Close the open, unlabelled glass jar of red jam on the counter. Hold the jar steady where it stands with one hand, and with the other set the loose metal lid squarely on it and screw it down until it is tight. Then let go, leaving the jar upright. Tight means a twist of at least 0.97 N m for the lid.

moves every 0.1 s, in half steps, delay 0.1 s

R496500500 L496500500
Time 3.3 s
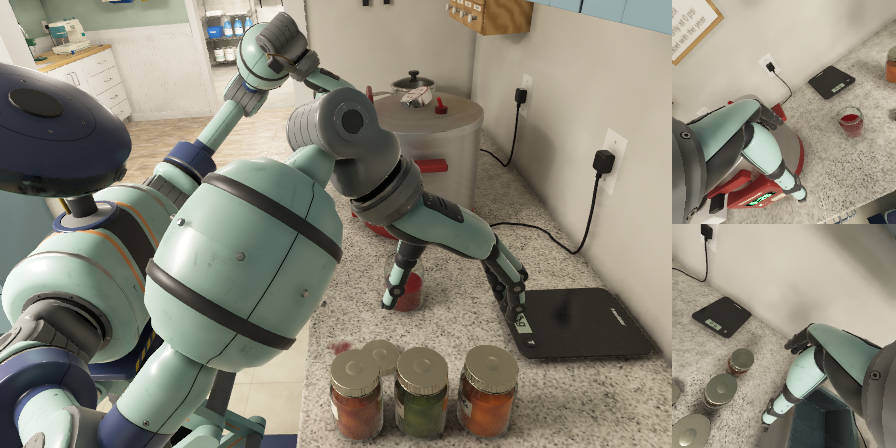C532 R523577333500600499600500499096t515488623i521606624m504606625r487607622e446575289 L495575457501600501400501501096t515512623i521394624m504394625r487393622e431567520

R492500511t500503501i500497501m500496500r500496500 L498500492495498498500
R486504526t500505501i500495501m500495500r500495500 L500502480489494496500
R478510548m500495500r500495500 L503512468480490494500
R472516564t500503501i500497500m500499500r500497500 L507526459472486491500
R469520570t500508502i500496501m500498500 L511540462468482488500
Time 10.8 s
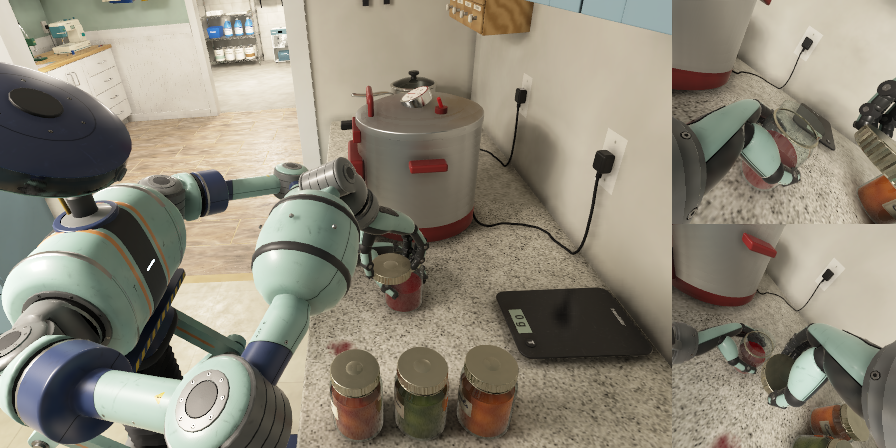C532 R514614399500600500585500553062t515510624i521586625m504587625r488581621e465589312 L523638414556541428421500439063t515491624i521414625m504412625r488410621e453625511

R516502554500462500500 L496500502
R516506552500462500500
R515508546502466499500 L498502501
R512510541502470499500
R508510532500476500500
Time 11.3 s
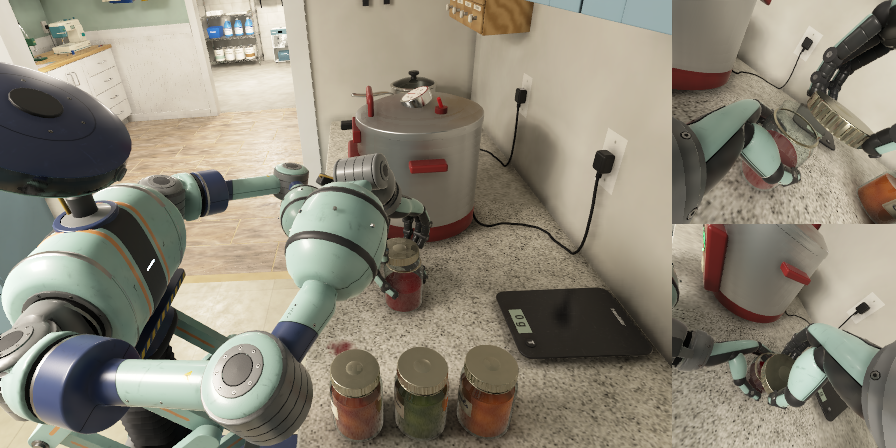C532 R519615412500600500564500577062t515510624i521586625m504587625r488581621e469592323 L523638414556541428421500439063t516491624i521414625m504412625r488410621e453625511

R506508526500482500500
R503502516502488499500
R501502511502492499500
hold
hold
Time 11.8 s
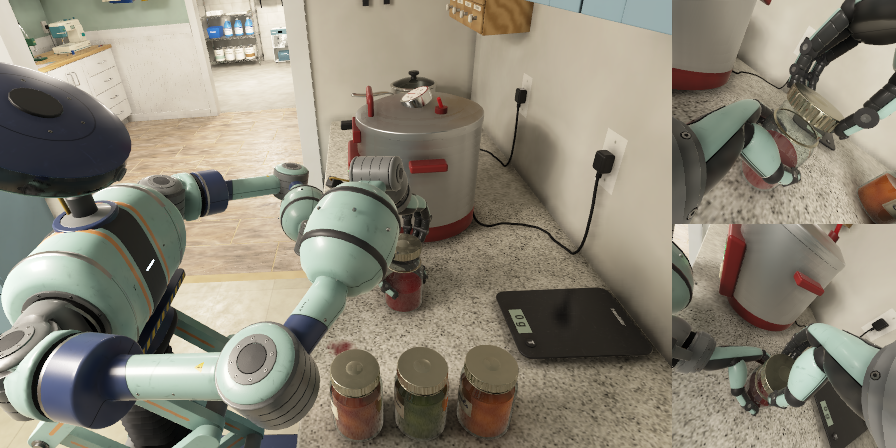C532 R520617416500600501555499583062t515510624i521586625m504587625r488581621e470594327 L523638414556541428421500439063t516491624i521414625m504412625r488410621e453625511

hold
hold
hold
R496502497503500496500
R495506494510500493500
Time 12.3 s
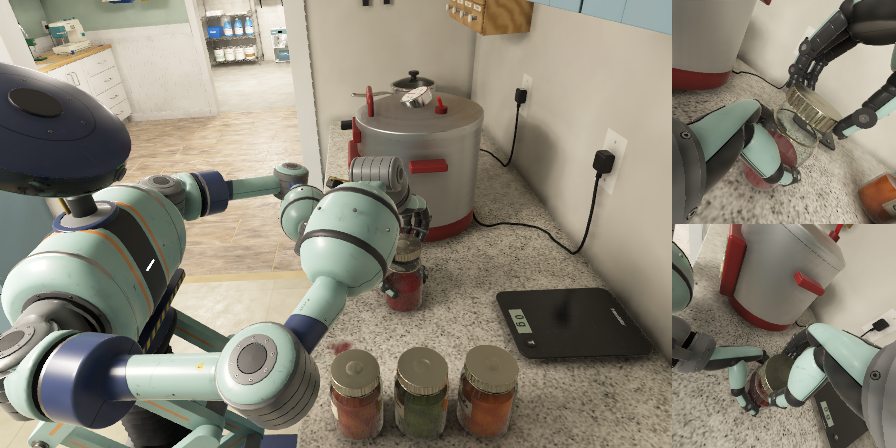C532 R520617416501600501555499583062t515510624i521586625m504587625r488581621e470594326 L523638414556541428421500439063t516491624i521414625m504412625r488410621e453625511

R494508492515500491500
R495508494512500492500
R496508500
R500506504
R502502510
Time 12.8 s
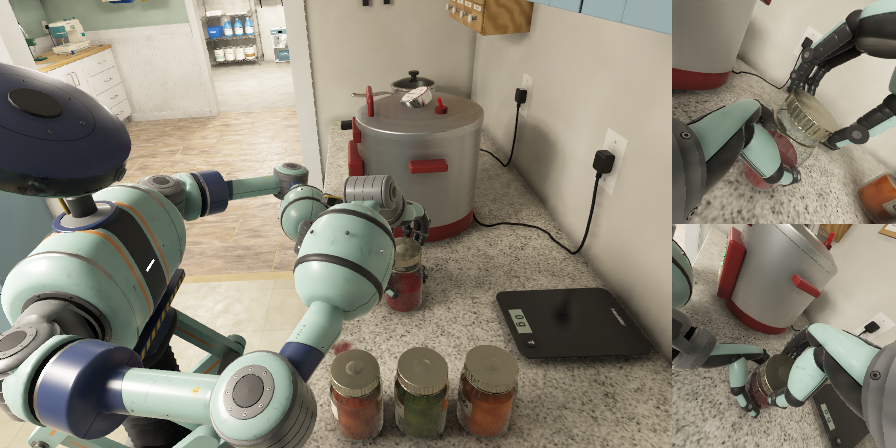C532 R520619415506599509555489583062t515510624i521586625m504587625r488581621e470598321 L523638414556541428421500439063t516491624i521414625m504412625r488410621e453625511

R502502510493500503500t502541490i499475497
R502504508483500510500
R500506504485500509500
R496508500
R496508495498500501500
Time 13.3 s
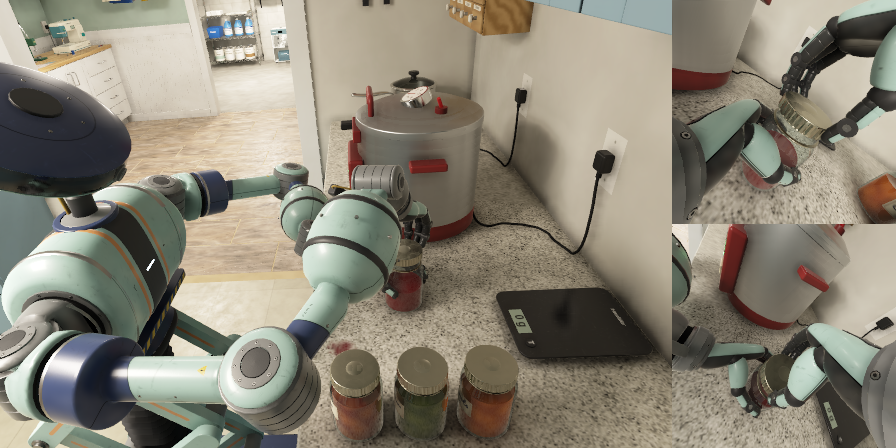C532 R521621417500600500555500583062t515510625i521586625m504587625r488581622e471596326 L523638414556541428421500439063t516491624i521414625m504412625r488410621e453625511

R496508497
R496508500
R497508499
R497510499
hold
R497500499500500500500 L498500501500500500500
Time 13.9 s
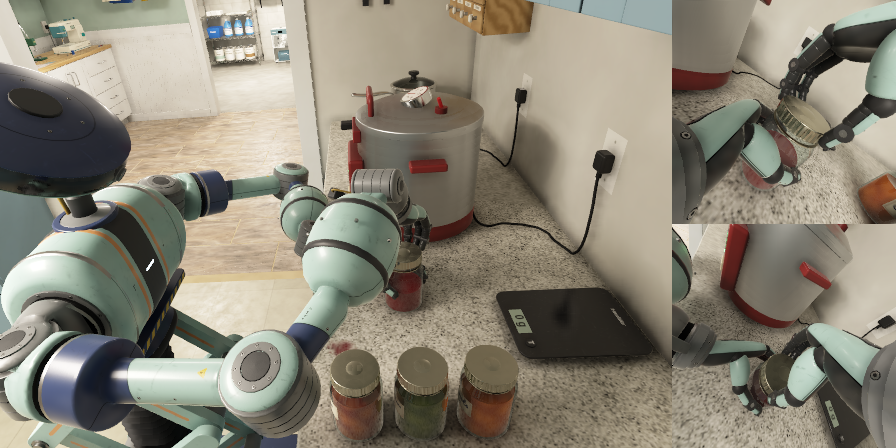C532 R521622416501600500555499583062t515510625i521586625m504587625r488581622e471596326 L523638414556541428421501439063t516491624i521414625m504412625r488410621e453625511

hold
hold
hold
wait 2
R498502501500536500500
R499502503500572500500
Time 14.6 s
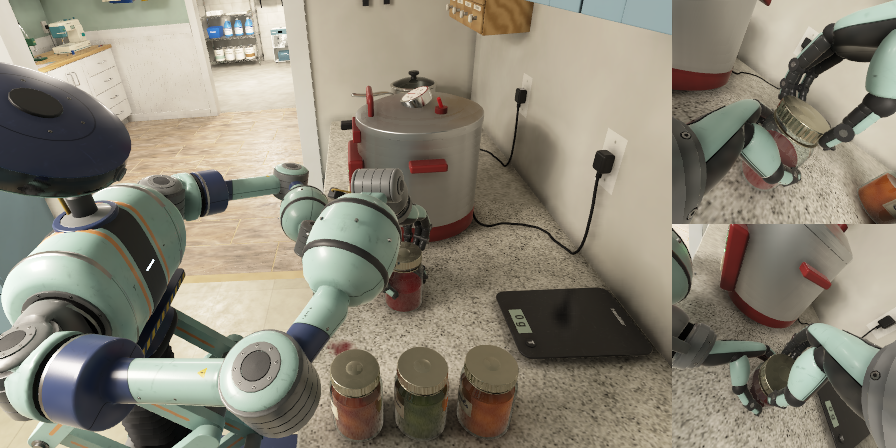C532 R521622416500600500557500582062t515510625i521586625m504587625r488581622e471595326 L523638414556541428421501439063t516491624i521414625m504412625r488410621e453625511

R499502503500590500500
R499502503500594500500
R500502504500598500500
R502502504500596500500
R501502502500596500500
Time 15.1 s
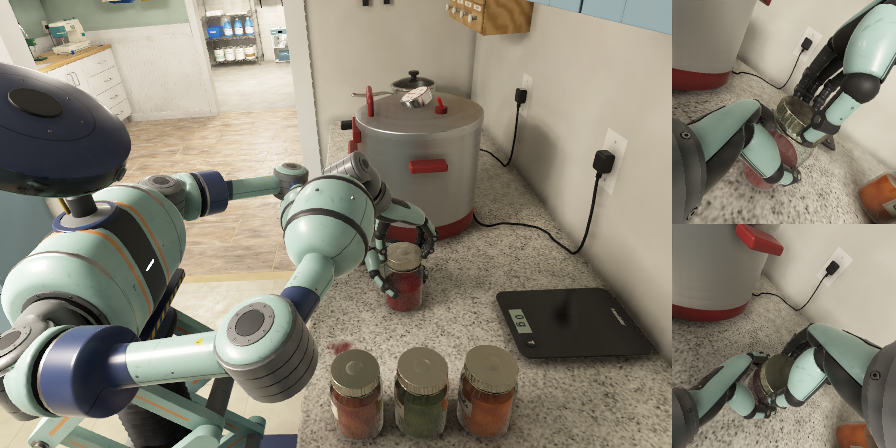C532 R521622417500600500597500524062t515510625i522586625m504587625r488581622e470587333 L523638414556541428421501439063t516491624i521414625m504412625r488410621e453625511

R501502502499596498500t503541489m500486498
R501502502499596498500e491486604
R501502502500592500500t503534494i498480498m500489499r500496500e480478604
R500500500500566500500t501513499i499492500m500496500r500499500 Lt500460491m501515497r500508500
R498500501499534498500t500500501i501500500m501500500r500501500
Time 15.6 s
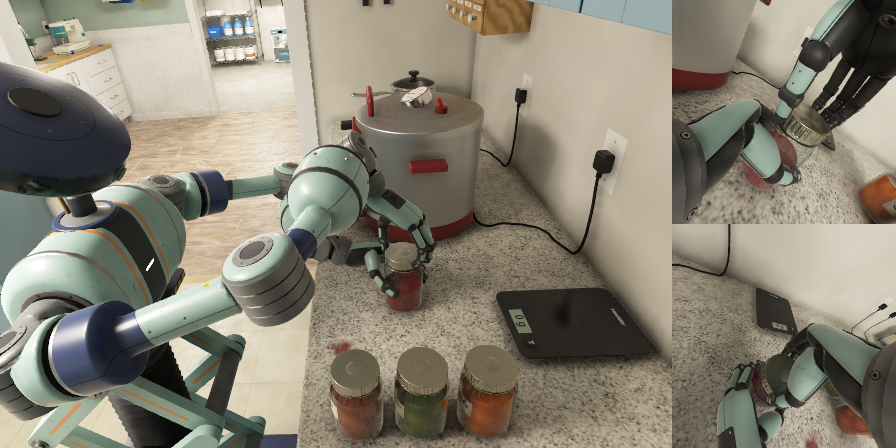C532 R522622417500600500582500443062t515509624i521586625m504587625r488581622e468580355 L523638414556541428421501439063t516491624i521414625m504412625r488410621e453625511

R498500501500508500500t500499500i501501500m501501500
R496500500500492500500r500501500
R496502500500462500500t501501500i500501500m500501500r500501500
R494502501500430500500t501499500i500503500m500503500r500503500
R495500498500410500500t500494499i500506500m500506500r500508500
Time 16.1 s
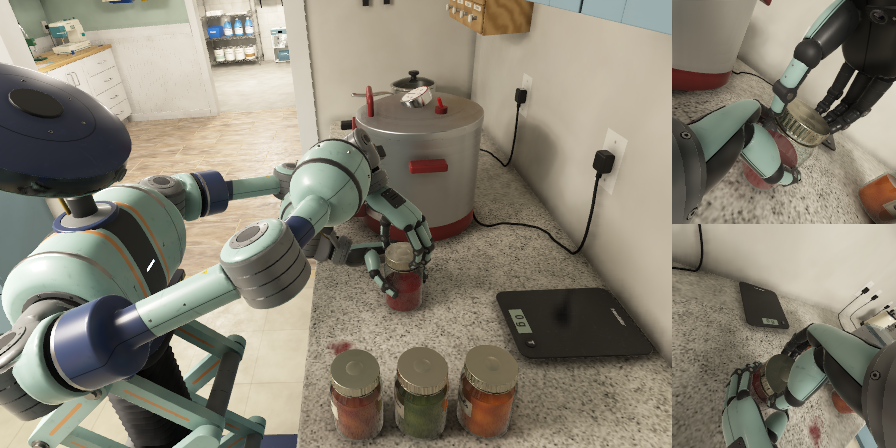C532 R522623418500600500584500446067t515507625i522588625m504589625r487582622e468579352 L523638414556541428421501439063t516491624i521414625m505412625r488410621e453625511

R494500496500406500500t500489499i499509500m500509500r500511500
R494500496500406500500t500492500i499506500m500506500
R493500499500406500500t500498500i499502500m500502500
R495500498501406502500i500498500m500499500
R496500495501406502500t500503500i500499500r500499500
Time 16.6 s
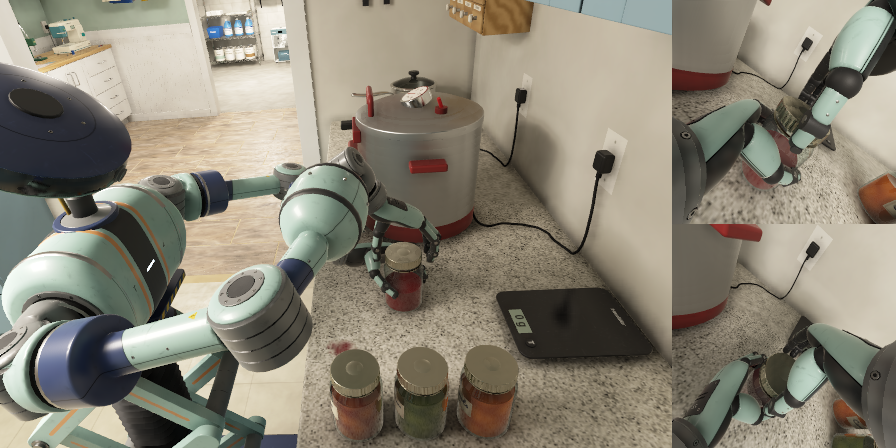C532 R521623417500600499598500518085t515497624i521596625m504597625r487594622e469582334 L524638414556541428421501439063t516491624i521414625m505412625r488410621e453625511

R497500495501410502500t500505500i500496500m500496500r500495500
R498500496502414499500t500507500i500495500m500495500
R497500499502436499500m500495500r500495500
R497500499500466500500t500506500i500495500m500495500r500495500
Rt500506500i500495500m500495500r500495500
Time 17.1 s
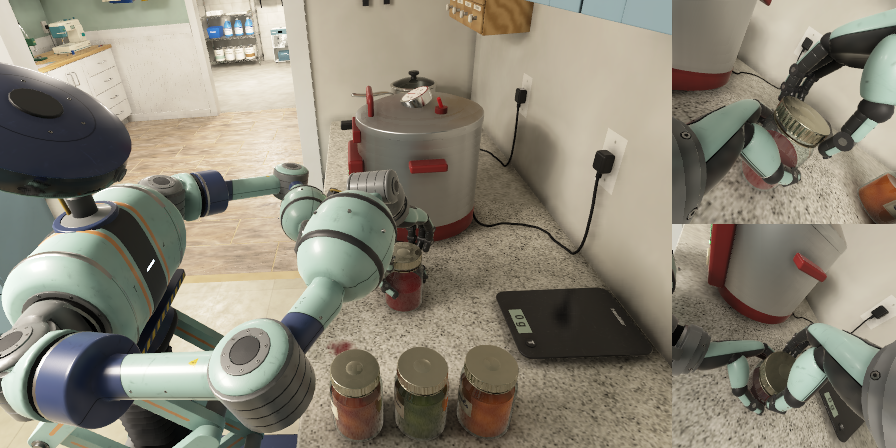C532 R521623416501600500557500582070t515506624i521590625m504591625r487588622e470592325 L524638414556541428421501439063t516491624i521414625m505412625r488410621e453625511

Rt500506500i500495500m500495500r500495500
R496498502500500500500t500500501i500501500m500495500r500495500
Rt501511500i500494500m500497500r500499500
Rt502527496i500485499m500494499r500501500
R496498500500502500500t503542490i500477498m500490498
R496498500500506500500t503541490i499477498m500488498
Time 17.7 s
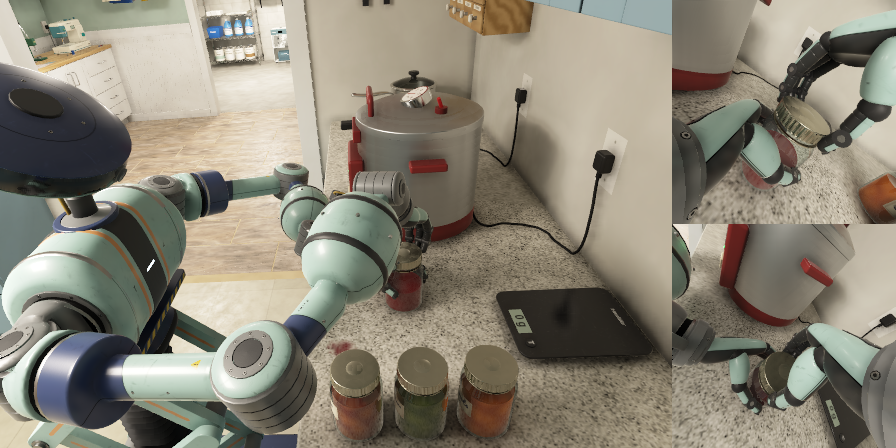C532 R521623416500600500555500583063t515509624i521588625m504588625r487582622e470592325 L524638414556541428421501439063t516491624i521414625m505412625r488410621e453625511

R496498502502530499500t504541489i499474497m500486498r500499500
R497498504502560499500r500498500
R500498504500580500500
R500498504500590500500
R500498504500594500500
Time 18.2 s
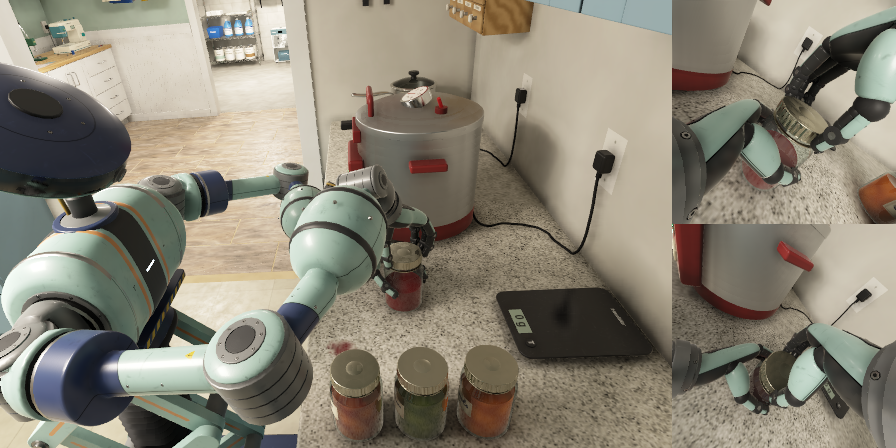C532 R521623416499600500585501552062t514511624i521588625m504588625r487582622e469584328 L524638414556541428421501439063t516491624i521414625m505412625r488410621e453625511

R501498502501596497500
R501498502501594497500
R503498501499594498500
R503498501500596500500
R502498499499596498500
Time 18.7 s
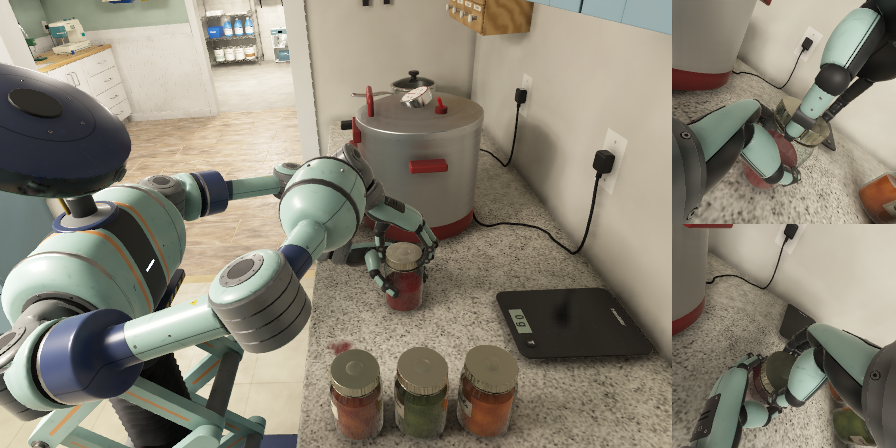C532 R521623417500600500596501472062t514511624i521587625m504588625r487581622e468578348 L524638414556541428421501439063t516491624i521414625m505412625r488410621e453625511

R501498497499578498500t503522497i499487499m500493499
R499498498499546498500t501500500i501500500m500499500
Ri500501500m500501500r500501500
R498498496500502500500t501500500
R497498499500476500500t501501500i500501500m500501500r500502500
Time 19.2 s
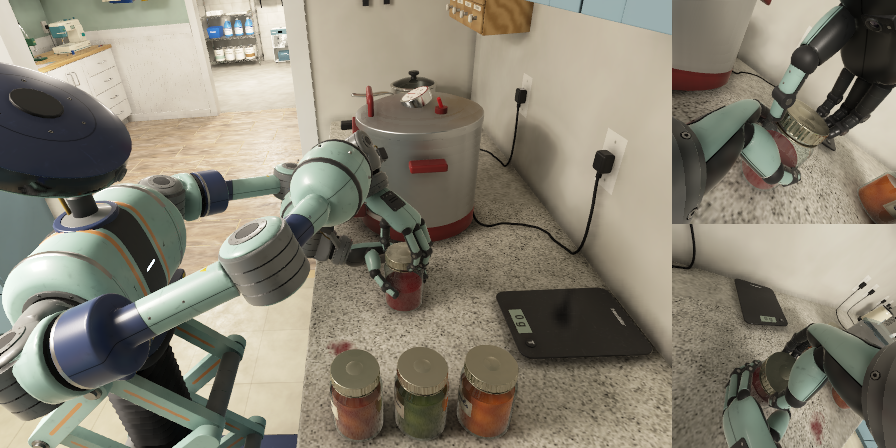C532 R522623417500600500573500432066t513507624i522588625m504589625r487582622e466578359 L524638414556541428421501439063t516491624i521414625m505412625r488410621e453625511

R497498499500440500500t501501500i500502500m500502500r500502500
R495498498499416498500t501497500i500505500m500505500r500506500
R494498496500406500500t501492500i500508500m500508500r500509500
R495500498498404501500t501490500i500507500m500508500r500509500 L497502499
R495500498498404501500t501494500i500503500m500504500
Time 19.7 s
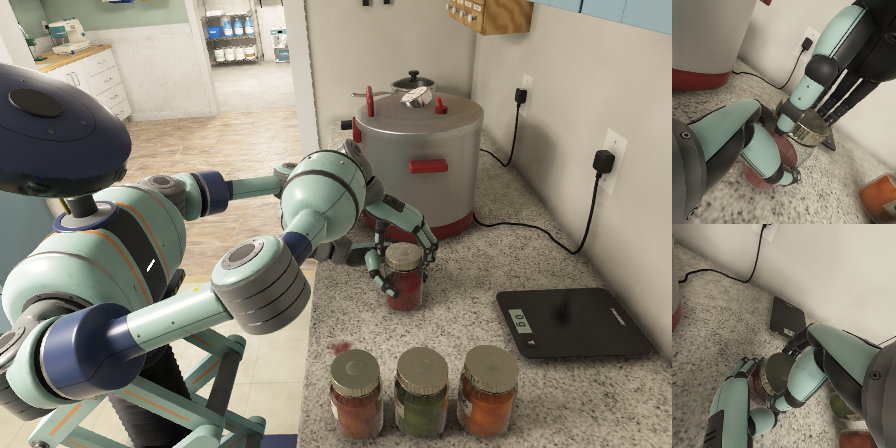C532 R522623417500600500598500478075t514504624i521594625m504594625r487588622e468578344 L524638414556541428421501439063t516491624i521414625m505412625r488410621e453625511

R495500498500404500500t500499500m501500500 L497504499
R495498498501404502500t500503500i500498500m500498500
R496500497501408502500t500504500i500496500m500497500r500499500
R498500496501412502500i500495500m500495500 L497506499
R498500496503426501500t500503500i499499500m500499500
